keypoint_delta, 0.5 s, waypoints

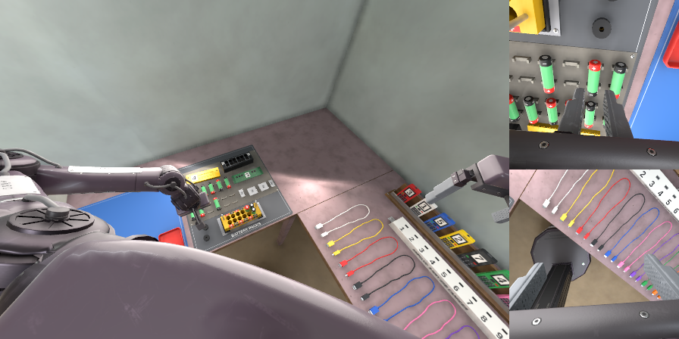R 429 351 157, 0 100 0, 94 0 -34, 110. L -230 706 307, -10 97 24, -91 1 -41, 21. Base. Head 20 54. Camera 1607, 0 81 58, 100 0 0

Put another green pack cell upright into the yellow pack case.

R500500500 L500547499499500500499500500 B500500500 E498499
